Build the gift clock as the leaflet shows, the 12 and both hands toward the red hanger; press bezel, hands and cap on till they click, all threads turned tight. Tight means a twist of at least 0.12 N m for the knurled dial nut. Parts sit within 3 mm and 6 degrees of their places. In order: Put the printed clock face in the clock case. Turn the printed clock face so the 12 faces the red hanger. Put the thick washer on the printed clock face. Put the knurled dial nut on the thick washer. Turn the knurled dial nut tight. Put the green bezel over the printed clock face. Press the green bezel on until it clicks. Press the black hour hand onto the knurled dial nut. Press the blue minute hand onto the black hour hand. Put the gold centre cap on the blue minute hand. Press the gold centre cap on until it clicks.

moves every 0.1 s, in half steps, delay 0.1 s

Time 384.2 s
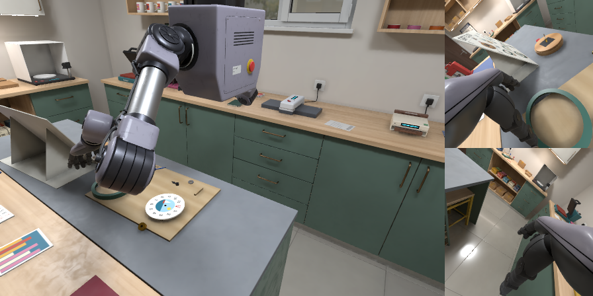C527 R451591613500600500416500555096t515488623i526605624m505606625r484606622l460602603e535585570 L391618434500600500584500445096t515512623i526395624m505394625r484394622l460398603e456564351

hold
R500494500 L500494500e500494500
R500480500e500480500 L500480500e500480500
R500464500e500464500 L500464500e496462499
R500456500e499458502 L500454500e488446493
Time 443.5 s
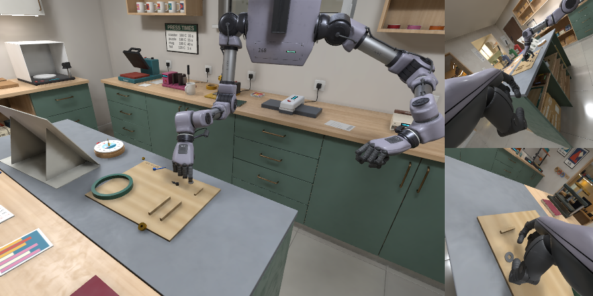C527 R472635448500600500502500400019t515523609i523570610m505544575r489540566l473538559e507589543 L626608431466594497594534510010t515471608i522436609m505456574r489460566l473462559e692539501

R502528506
R501522501
R500518500
R500512500
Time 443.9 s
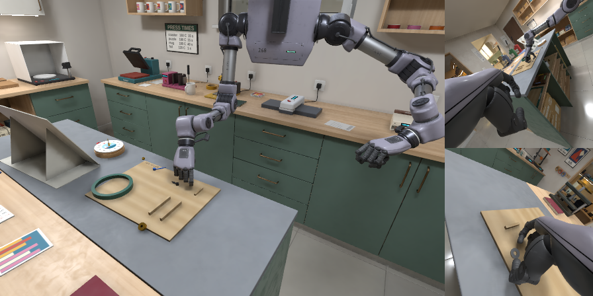C527 R472640449500600500502500400019t515523609i523570610m505544575r489540566l473538559e508589544 L626608431466594497594534510010t515471608i522436609m505456574r489460566l473462559e692539501

hold
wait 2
Rt500504500i500496500
Rt500507500i499493500
Rt500510500i499490500
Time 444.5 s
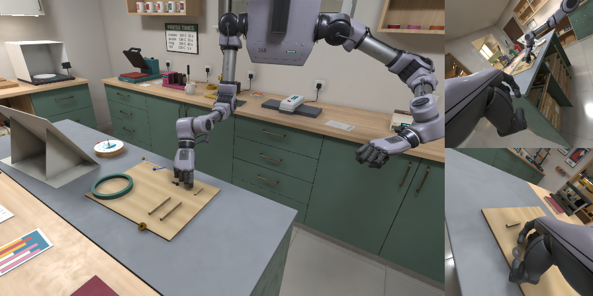C527 R472642449500600500502500400018t516523609i523569610m505544575r489540566l473538559e508589544 L626608431466594497594534510010t515471608i522436609m505456574r489460566l473462559e692539501

Rt500499499i500499499
Rt500501499i500498499m500500498r500500499l500500499
Rt500501498i500498498m500500497r500500497l500500497
Rt501504499m500500497
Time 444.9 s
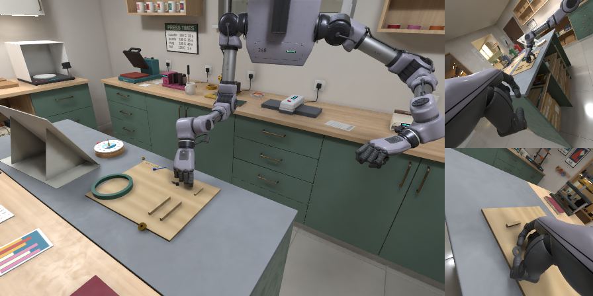C527 R472642449500600500502500400010t516528608i522563609m505544574r489540565l473538559e507589544 L626608431466594497594534510010t515471608i522436609m505456574r489460566l473462559e692539501

Rt500499501i500500501m500500501r500500501l500500501
Rt500499501
Rt500502500i500499500m500500501r500500502l500500502
Rt501506498i500495498m500500497r500501498l500500498
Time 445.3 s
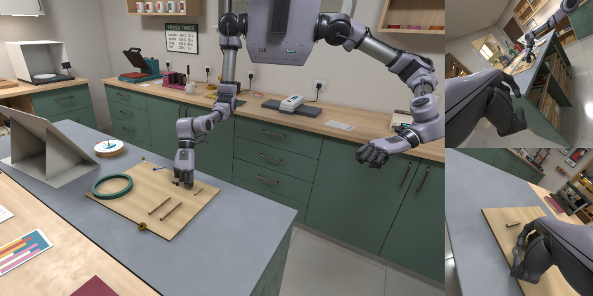C527 R472642449500600500502500400008t516529608i522562609m505544573r489540565l473538559e507589544 L626608431466594497594534510010t515471608i522436609m505456574r489460566l473462559e692539501

Rt500502500i500498500m500500501r500500501l500500501
Ri500500501r500500501l500500501
Rt500501500i500501500m500500502l500500501
Rt500500499m500500499r500500499
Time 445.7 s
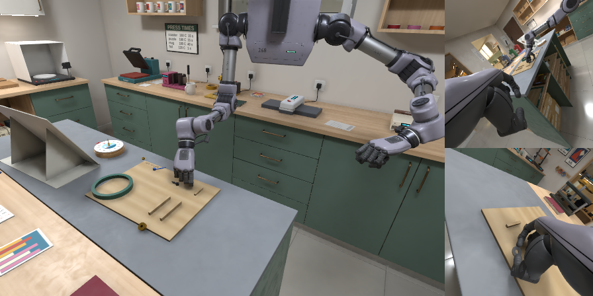C527 R472642449500600500502500400006t516531608i522561609m505544574r489540566l473538559e508589544 L626608431466594497594534509010t515471608i522436609m505456574r489460566l473462559e692539501

Rr500500499
Rt500498500i500501500
Rt500498500i500501500
Rt500497500i500503500
Rt500494500i501506500m500500501r500500501
Rt500493501i501507500
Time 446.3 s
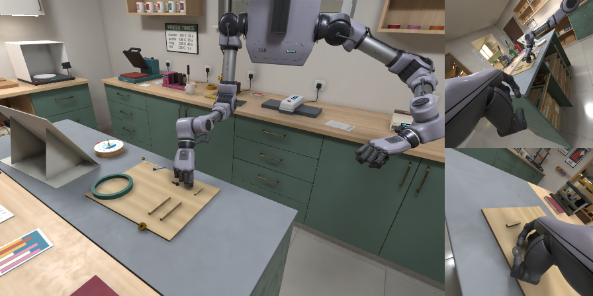C527 R472642449500600500502500400010t516529607i522563609m505544573r489540565l473538559e507589544 L626608431466594497594534510010t515471608i522436609m505456574r489460566l473462559e692539501

Rt500495501
Rm500500501l500500501
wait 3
R500502500
R501504499
hold
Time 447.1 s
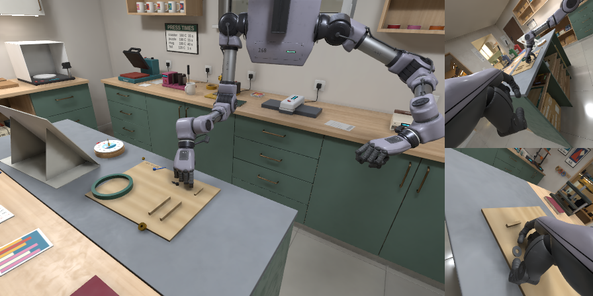C527 R472642449500600500502500400019t516523608i523570609m505543574r489540566l473538560e508589544 L625608431466594497594534509010t515471608i522436609m505456574r489460566l473462559e692539501

Ri500501501
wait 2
Rt500502501i500499501
Rt500506500i500495500
Rt500509500i499492500
Rt500510500i499490500
R501502501t500508500i500496500
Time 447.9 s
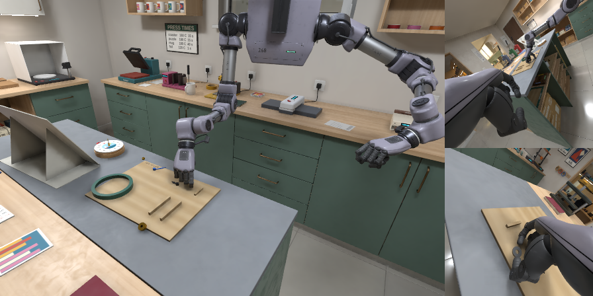C527 R472642449500600500502500400012t516527608i523565609m505543574r489540566l473538560e508589543 L626608431466594497594534510010t515471608i522436609m505456574r489460566l473462559e692539501

Ri500496500
Rt500495499i500498499l500500499
Rt501496499i500496498m500500497r500500498l500500498
Rr500500497l500500497
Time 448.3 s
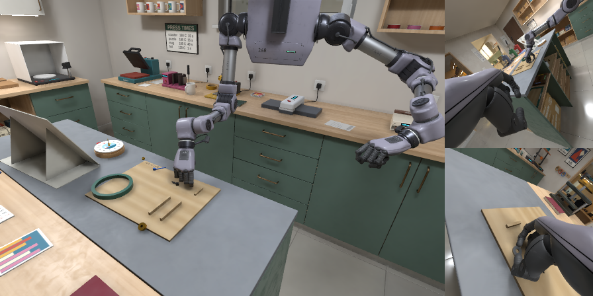C527 R472642449500600500502500400006t515532609i522561610m505543574r489540566l473538560e508589543 L625608431466594497594534510010t515471608i522436609m505456574r489460566l473462559e692539501

R499500501t501503499i500496499m500500497
Rm500500497r500500497l500500498
R500500500t500504499m500500497r500500497l500500498
Rt500505499i500496499m500500497
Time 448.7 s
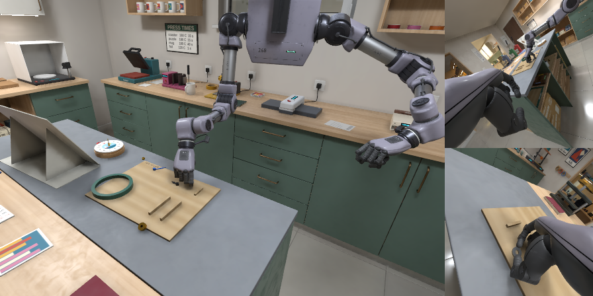C527 R472642449500600500502500400007t516529608i522559609m505544571r489540563l473538557e508589544 L626608431466594497594534510010t515471608i522436609m505456574r489460566l473462559e692539501

Rt500506499i499495499m500500497r500501498l500501498
Rt501507498i500494498m500500497r500501498l500501498
R500500500t501508497i500493497m500500497r500501498l500501498
hold
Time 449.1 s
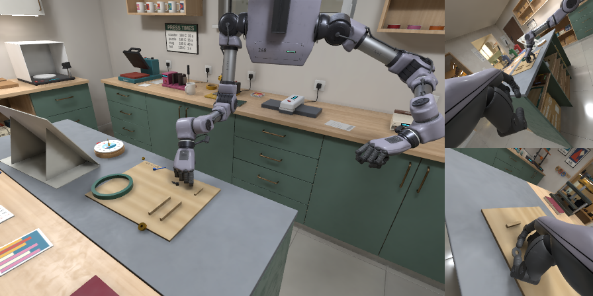C527 R472642449500600500502500400007t515529608i522558610m505544567r488541560l473538554e508589544 L626608431466594497594534509010t515471608i522436609m505456574r489460566l473462559e692539501

R500498500m500501498r500501498l500501498
R500492500
R500482500
R500462500m500501499r500501498l500501499
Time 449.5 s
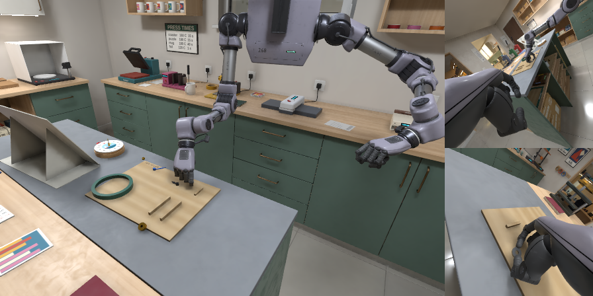C527 R472642449500600500502500400007t515529608i522558610m505544564r488542558l472539552e508589544 L626608431466594497594534510010t515471608i522436609m505456574r489460566l473462559e692539501

R497440503500502500500
R485422508500506500500
R466420519500514500500
R435446539501528499500
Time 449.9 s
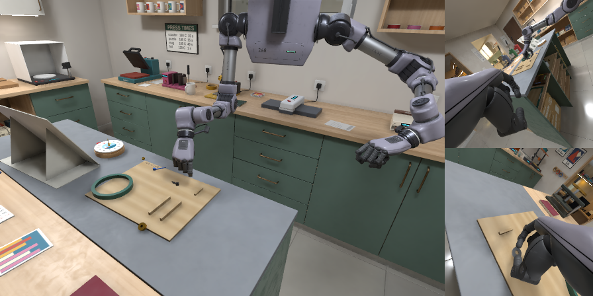C527 R472631449500600500501500400008t515529608i522559610m505545563r488543556l472540551e507589544 L626608431466594497594534509010t515471608i522436609m505456574r489460566l473462559e692539501

R409476557501538499500
R394492564500544500500
R396498563500546500500
R396500563500546500500
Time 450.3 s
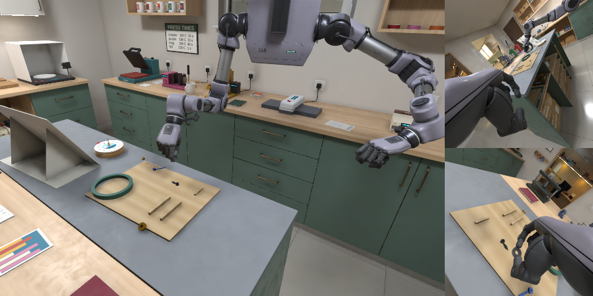C527 R453621461500600500474500403008t515529608i522559610m505545563r488543555l472540551e494589555 L625608431466594497594534509010t515471608i522436609m505456574r489460566l473462559e692539500

R394500564500544500500
R396500563500544500500
R394502564501546501500
R396500563501546501500
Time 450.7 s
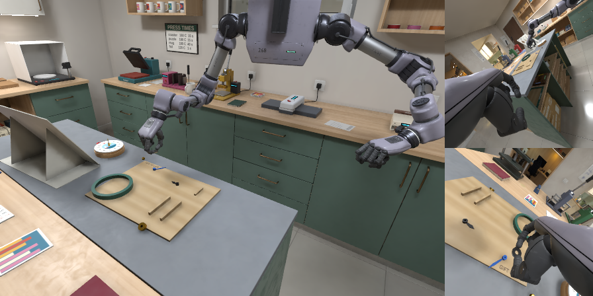C527 R433621473501600500447500415008t515529608i522559610m505545563r488543555l472540551e477583569 L626608431466594497594534510010t515471608i522436609m505456574r489460566l473462559e692539501

R396500563500546503500
R397500562500544503500
R397500562500544500500
R397500562500546500500
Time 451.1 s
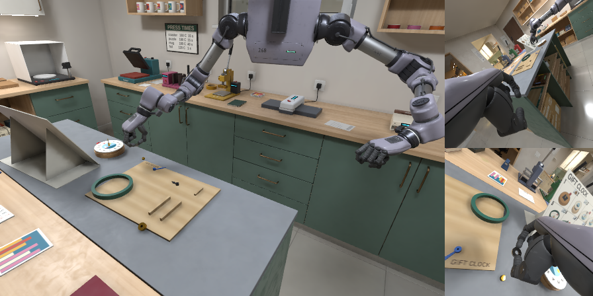C527 R410621487500600500421500439008t515529608i522559610m505545563r488543555l472540551e463574578 L626608431466594497594534510010t515471608i522436609m505456574r489460566l473462559e692539501

R394500564501546501500
R396500563501544501500
R403500559501542501500
R416502550501538501500
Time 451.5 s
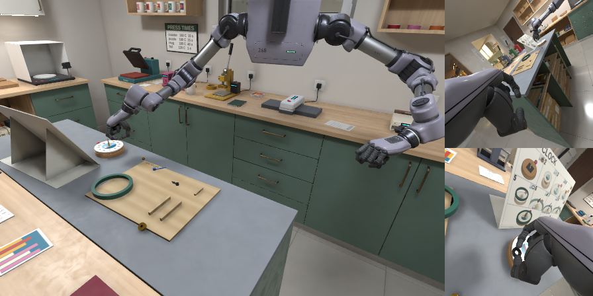C527 R387621501501600500405501469008t515529608i522559610m505545563r488543555l472540551e453565579 L626608431466594497594534510010t515471608i522436609m505456574r489460566l473462559e692539501

R434504540501530501500
R457512527501520501500
R478514514501510501500
R491512505
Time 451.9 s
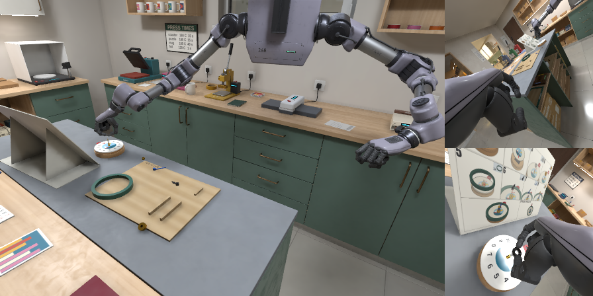C527 R369622513500600500400500496008t515529608i522559610m505545563r488543555l472540551e449563574 L625608431466594497594534510010t515471608i522436609m505456574r489460566l473462559e692539501

hold
R501502499
hold
hold
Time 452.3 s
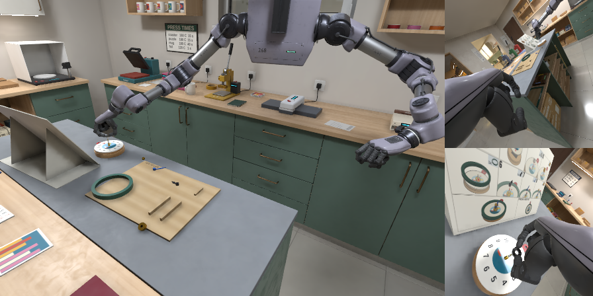C527 R367624513500600500400500498008t515529608i522559610m505545563r488543555l472540551e449564573 L626608431466594497594534509010t515471608i522436609m505456574r489460566l473462559e692539501

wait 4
R501500499
hold
hold
Rt501507498i499492496
